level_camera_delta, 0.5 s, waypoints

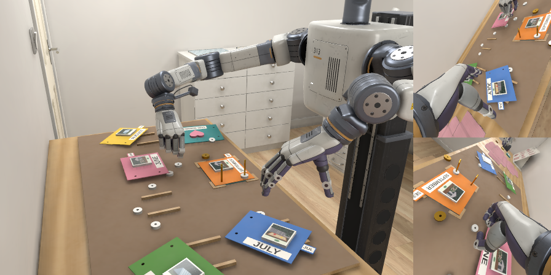R -97 474 995, 0 100 0, 34 0 -94, 19, tips 17 23 106, 17 71 108, 6 43 74, -10 40 66, -21 39 59. L 173 371 623, 0 100 0, 97 0 -24, 96, tips 15 12 123, 21 -106 124, 4 -106 125, -13 -107 122, -28 -104 102. Base. Camera 518, -1 39 92, 100 2 0

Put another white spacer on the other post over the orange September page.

R501544498500500500499i500500499m500500500r500501500l500500500 L500500500 B500500500
